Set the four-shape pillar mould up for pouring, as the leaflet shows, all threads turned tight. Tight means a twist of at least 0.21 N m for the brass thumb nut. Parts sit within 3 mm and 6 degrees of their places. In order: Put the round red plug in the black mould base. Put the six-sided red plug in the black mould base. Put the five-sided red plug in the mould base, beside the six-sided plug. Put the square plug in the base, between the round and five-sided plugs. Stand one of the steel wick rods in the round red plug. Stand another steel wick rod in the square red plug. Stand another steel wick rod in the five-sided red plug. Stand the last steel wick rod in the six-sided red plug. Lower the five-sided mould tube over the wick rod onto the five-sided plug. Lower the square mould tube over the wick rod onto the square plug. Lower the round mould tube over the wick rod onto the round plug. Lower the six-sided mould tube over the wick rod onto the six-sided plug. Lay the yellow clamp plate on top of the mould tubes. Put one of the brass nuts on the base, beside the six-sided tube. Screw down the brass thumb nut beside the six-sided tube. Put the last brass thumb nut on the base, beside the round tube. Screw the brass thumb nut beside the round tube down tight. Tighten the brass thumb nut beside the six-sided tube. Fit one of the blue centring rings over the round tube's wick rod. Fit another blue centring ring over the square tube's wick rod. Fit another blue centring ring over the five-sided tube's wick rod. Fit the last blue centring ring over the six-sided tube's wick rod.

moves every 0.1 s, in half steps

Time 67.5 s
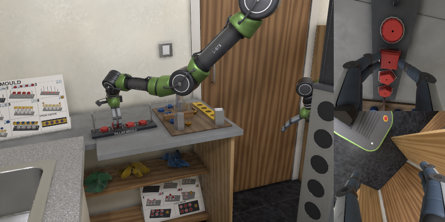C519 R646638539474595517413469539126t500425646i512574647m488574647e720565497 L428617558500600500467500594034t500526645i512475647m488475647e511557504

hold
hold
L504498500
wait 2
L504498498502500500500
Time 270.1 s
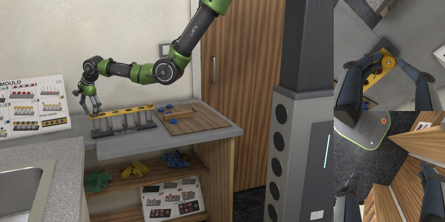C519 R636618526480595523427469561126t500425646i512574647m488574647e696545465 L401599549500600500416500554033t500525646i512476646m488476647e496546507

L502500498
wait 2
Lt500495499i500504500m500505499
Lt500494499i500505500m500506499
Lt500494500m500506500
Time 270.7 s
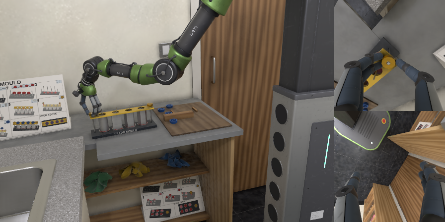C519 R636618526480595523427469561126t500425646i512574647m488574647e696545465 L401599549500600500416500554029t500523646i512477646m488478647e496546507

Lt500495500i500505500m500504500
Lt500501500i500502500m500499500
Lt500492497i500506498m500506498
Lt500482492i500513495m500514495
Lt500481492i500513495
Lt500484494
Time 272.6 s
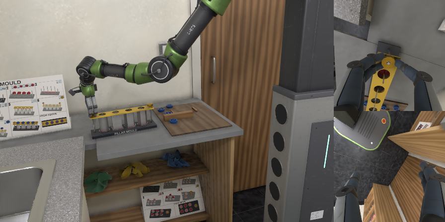C519 R636618526480595523427469561126t500425646i512574647m488574647e696545465 L401600550500600500453500588019t500518644i512482646m488482646e491543505

Lt500479491i500516494m500517494
Lt500478490i500517493m500518493
hold
L504496498500512500500
L504496498500532500500
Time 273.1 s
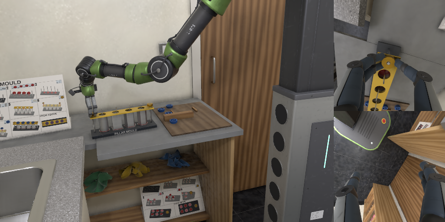C519 R636618526480595523427469561126t500425646i512574647m488574647e696545465 L401600550500600500455500589019t500518644i512482646m488483646e491543505

L504496498500552500500
L504496498500564500500
L504496498502570500500
L504496498502570500500
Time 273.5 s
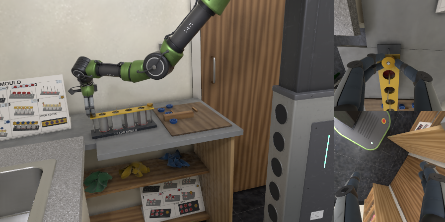C519 R636618526480595523427469561126t500425646i512574647m488574647e696545465 L401600550500600499480501598019t500518644i512482646m488483646e486539506

L504496498502570500500
L504496498500570500500
L504494498500560500500
hold
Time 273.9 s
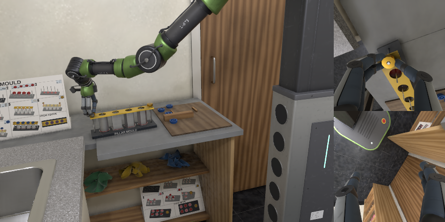C519 R636618526480595523427469561126t500425646i512574647m488574647e696545465 L402600550500600500523500597018t500518644i512482646m488483646e480532507

hold
hold
hold
hold
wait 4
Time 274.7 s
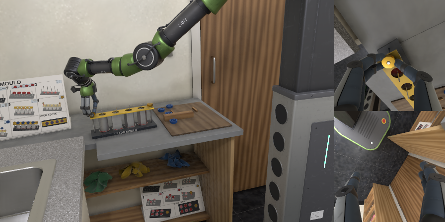C519 R636618526480595523427469561126t500425646i512574647m488574647e696545465 L402600550500600500530500596018t500518644i512482646m488483646e478531507

L504494498500522500500
L504494498500538500500
L504492498500538500500
hold
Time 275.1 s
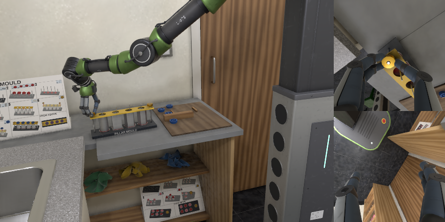C519 R636618526480595523427469561126t500425646i512574647m488574647e696545465 L402600550500600499543500590018t500518644i512482646m488484646e476527508

hold
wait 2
L502494498t500484493i500514495m500512495
Lt500494499i500505499m500504499
Lt500501500i500499500m500499500
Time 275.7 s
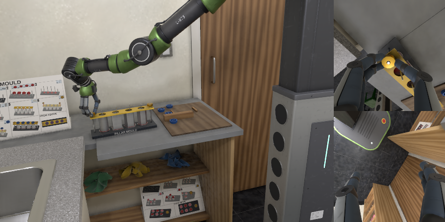C519 R636618526480595523427469561126t500425646i512574647m488574647e696545465 L402599550500600500546500589019t500518644i512482646m488483646e475526509

L502494498t500502500i500498500m500498500
Lt500503500i500497500m500497500
Lt500503500m500497500
Li500498500
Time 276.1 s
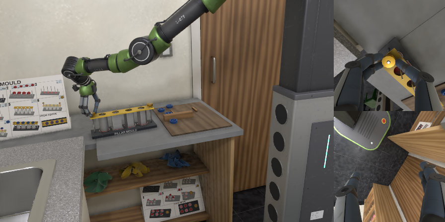C519 R636618526480595523427469561126t500425646i512574647m488574647e696545465 L402599550500600500546500589027t500522645i512478647m488479646e475526509

Lm500498499
hold
Lm500498500
Lt500501500i500499500
Lt500502500m500498501
L502496498i500499500
Li500499500
L502494498
Lt500501501
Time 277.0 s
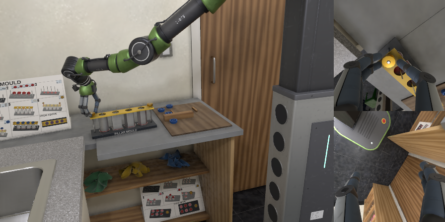C519 R636618526480595523427469561126t500425646i512574647m488574647e696545465 L402599550500600500547500589032t500525645i512476647m488476647e475526509

hold
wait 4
L502500498
hold
hold
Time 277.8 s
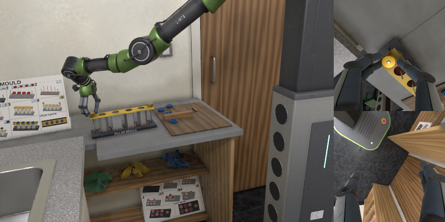C519 R636618526480595523427469561126t500425646i512574647m488574647e696545465 L402599550500600500547500589033t500526646i512476647m488476647e475526509

hold
L504480498
L506462499
L524446500500490502500
L544440502500480502500
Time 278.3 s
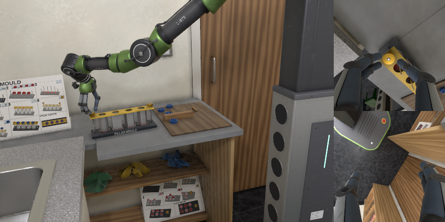C519 R636618526480595523427469561126t500425646i512574647m488574647e696545465 L403595550500600500546500589033t500526646i512476647m488476647e477529508

L568438502498468504500
L582436503498460504500
L596444508498456502500
L603456517500454500500
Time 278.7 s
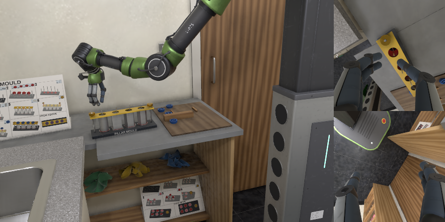C519 R636618526480595523427469561126t500425646i512574647m488574647e696545465 L414585550498600498527502596033t500526646i512476647m488476647e491543506

L612478529502454496500
L615494536504454496500
L613506539502456496500
L605512539500456498500
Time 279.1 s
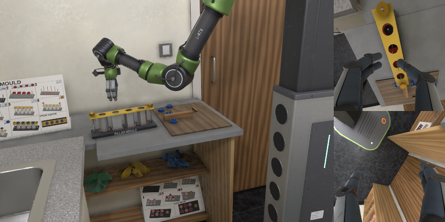C519 R636618526480595523427469561126t500425646i512574647m488574647e696545465 L432583556499600499502501600033t500526646i512476647m488476647e507553504

L601518538498456498500
L599522538498456498500
L603528541500454498500
L605532543500456500500
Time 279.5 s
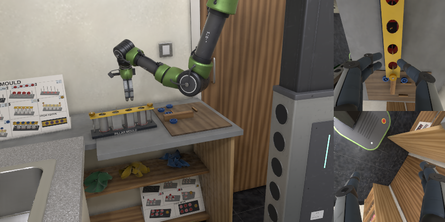C519 R636618526480595523427469561126t500425646i512574647m488574647e696545465 L448586562501600498477502597033t500526646i512476647m488476647e520558502

L605536545502456500500
L601536544502460502500
L587532539504464502500
L570526532504472502500
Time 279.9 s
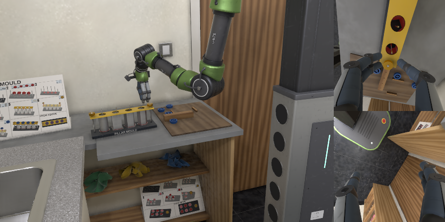C519 R636618526480595523427469561126t500425646i512574647m488574647e696545465 L464592570500600499455501589033t500526646i512476647m488476647e533562499

L543516520
hold
hold
L502500498
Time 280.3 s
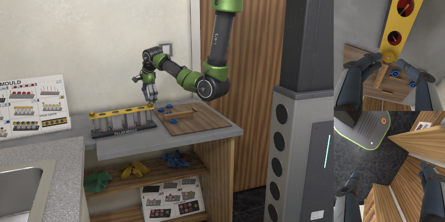C519 R636618526480595523427469561126t500425646i512574647m488574647e696545465 L469594572500600500448500586033t500526646i512476647m488476647e536562497

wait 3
L500500498
hold
hold
L496506498500498500500
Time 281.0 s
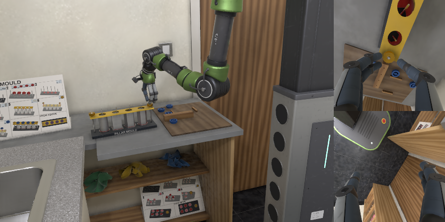C519 R636618526480595523427469561126t500425646i512574647m488574647e696545465 L470594572500600500448500586033t500526646i512476647m488476647e536562497

L494512498
L496520498
L498524498
L500524498
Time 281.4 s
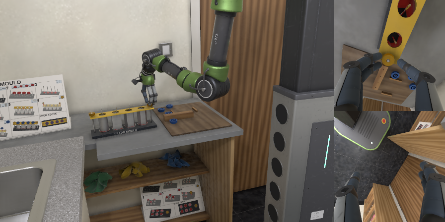C519 R636618526480595523427469561126t500425646i512574647m488574647e696545465 L469596572500600500448500585033t500526646i512476647m488476647e536562497

L500518498
hold
hold
hold
Lt500495500i500504500m500504500
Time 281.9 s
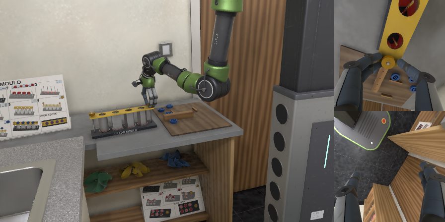C519 R636618526480595523427469561126t500425646i512574647m488574647e696545465 L469599572500600500448500585033t500526646i512476647m488476647e536562496

Lt500494500i500505500m500505500
Lt500494500i500505500m500505500
Lt500494500i500505500m500502500
Lt500497500i500505500m500500499
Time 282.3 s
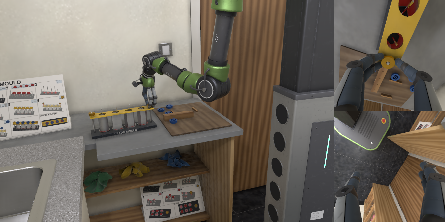C519 R636618526480595523427469561126t500425646i512574647m488574647e696545465 L469599572500600500448500585024t500520646i512480647m488479647e536562496

Lt500494498i500504499m500505499
Lt500485494i500511496m500512496
Lt500478490i500516493m500518494
Lt500483492i500513495m500514495
hold
Lt500484493
hold
L502500498500506500500
